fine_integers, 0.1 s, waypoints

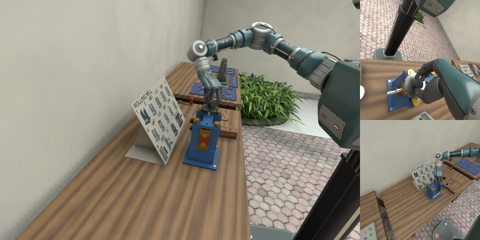R 471 -188 1010, 0 0 -100, -73 69 1, 20, tips 10 30 123, 25 64 125, 7 66 125, -10 43 56, -22 42 51. Base. Camera 533 618 1362, 7 -87 -49, -99 -12 8
47052,-18795,101023,12440,-28823,-93,2040,1044,3001,12304,2508,6449,12474,704,6634,12454,-1030,4271,5575,-2214,4202,5106,0,0,0

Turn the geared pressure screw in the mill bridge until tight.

47090,-18658,101074,10269,-29664,-118,638,2232,6610,10608,2134,4642,11787,532,4839,11616,-973,4137,5647,-2173,4206,5121,5,-6,-2
